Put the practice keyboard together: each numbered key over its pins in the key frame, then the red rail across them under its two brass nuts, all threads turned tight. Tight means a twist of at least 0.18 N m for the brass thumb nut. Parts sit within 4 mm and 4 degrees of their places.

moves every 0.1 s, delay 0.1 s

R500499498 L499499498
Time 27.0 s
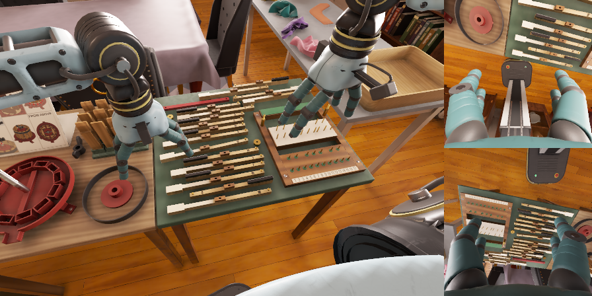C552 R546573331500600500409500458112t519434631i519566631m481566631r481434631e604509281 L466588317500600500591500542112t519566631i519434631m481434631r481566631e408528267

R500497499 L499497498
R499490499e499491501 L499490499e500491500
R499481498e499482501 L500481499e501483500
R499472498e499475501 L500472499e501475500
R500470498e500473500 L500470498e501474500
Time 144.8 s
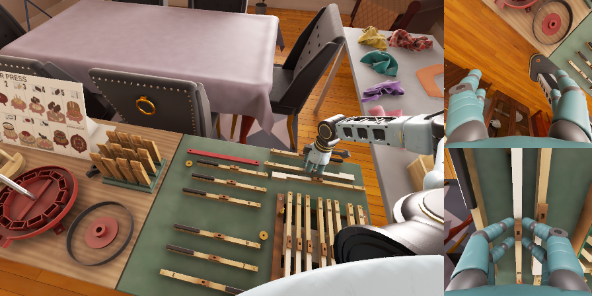C552 R582672363500600500478500402008t519488632i519513631m481513632r481488631e600566308 L378588256500600500591500542112t519566631i519434631m481434631r481566631e383552182

Rt500502499i500499499m500498499r500501499
Rt500505498i500494498m500492497r500506498
Rt500508497i500491496m500488495r500509496
R500498499t500507497m500489496
R500491499m500490496
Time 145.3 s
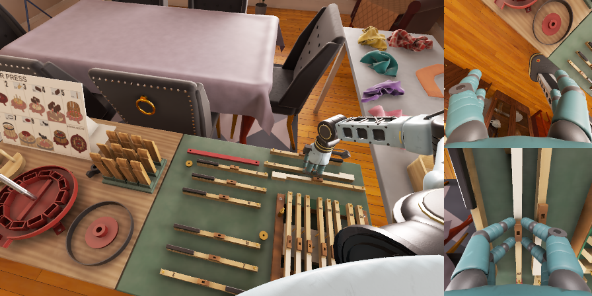C552 R582672363500600500478500402006t519489631i519512631m481512631r481489631e600566308 L378588256500600500591500542112t519566631i519434631m481434631r481566631e383552182

R500481499
R500466496500505500500
R501455489500511500500
R503450474500521500500
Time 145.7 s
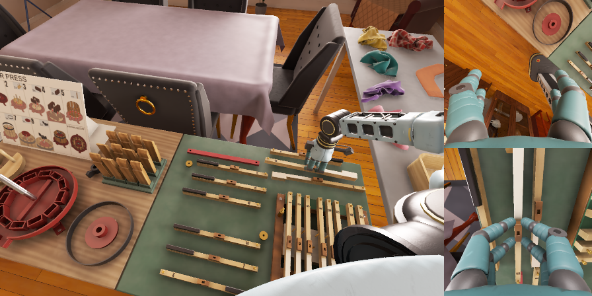C552 R582663362501600500473500404006t519489631i519512631m481512631r481489631e605561305 L378588256500600500591500542112t519566631i519434631m481434631r481566631e383552182

R504453460500529501500
R505467446500535501500
R506481439499538501500
R506493436499540500500
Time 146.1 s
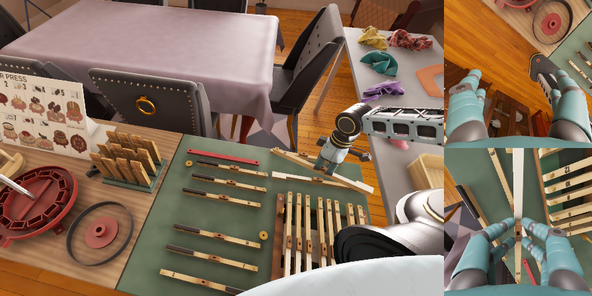C552 R584650347500600501440501420006t519489631i519512631m481512631r481489631e614550292 L378588256500600500591500542112t519566631i519434631m481434631r481566631e383552183

R506498436499541501500e513479463
R505500437499542501500
R505500437499542501500
R506500435499542501500
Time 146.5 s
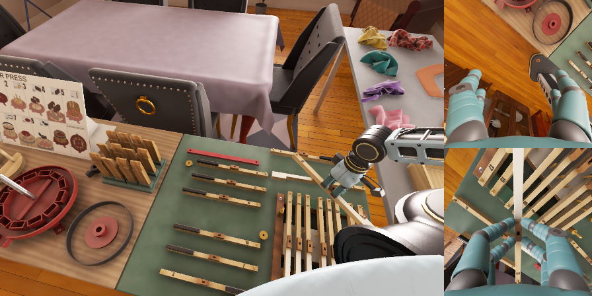C552 R586649323500600501407501463006t519489631i519512631m481512631r481489631e618542279 L378587257500600500591500542112t519566631i519434631m481434631r481566631e383552183

R506500434499540500500
R506500436499537500500e501480466
R505501440499532500500e500483467
R505503446499526501500e499488470
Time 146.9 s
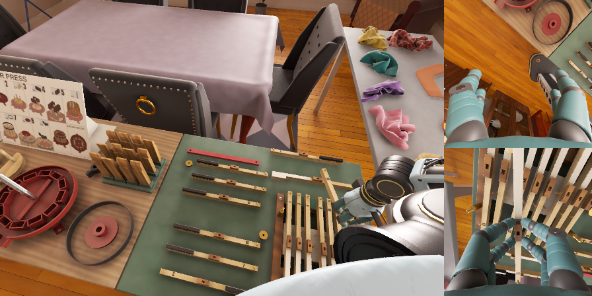C552 R588649304501600501400501501006t519489631i519512631m481512631r481489631e619535268 L378588257500600500591500542112t519566631i519434631m481434631r481566631e383552183

R504507453499520501500e499492476
R503510464499514501500
R502513474499508500500
R501512484499504500500
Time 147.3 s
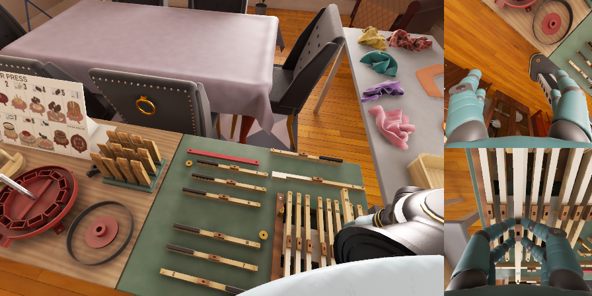C551 R589653291500600500402500521006t519489631i519512631m481512631r481489631e619533261 L378588257500600500591500542112t519566631i519434631m481434631r481566631e383552183

R501510492
R501506497
R501503499
hold
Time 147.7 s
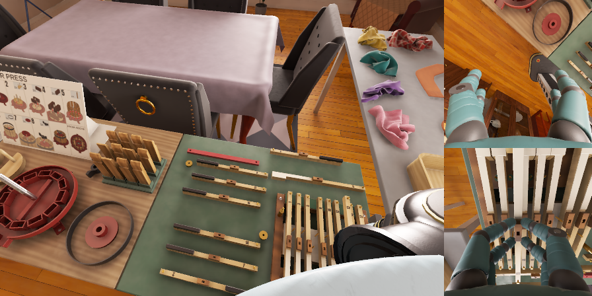C552 R589655288500600500402500522006t519489631i519512631m481512631r481489631e619535262 L378588257500600500591500542112t519566631i519434631m481434631r481566631e383552183

hold
Rt499505498i501491496m501491496r501509496
hold
hold
R500501499501499501500
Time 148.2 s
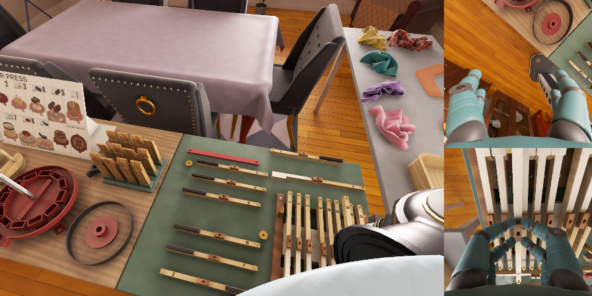C552 R589655289500600500402500522006t518489631i519512630m481512631r481489630e619535262 L378588257500600500591500542112t519566631i519434631m481434631r481566631e383552183

R501502499501498502500
R501504499
R501505499
R500506499
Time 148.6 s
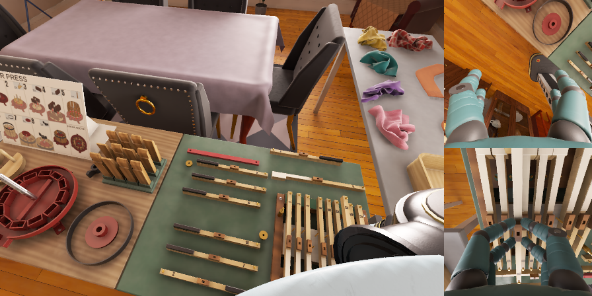C552 R589657288498600500402498520006t518489631i519512630m481512631r481489630e619535263 L378588257500600500591500542112t519566631i519434631m481434631r481566631e383552183

R500505499
hold
hold
R500500500
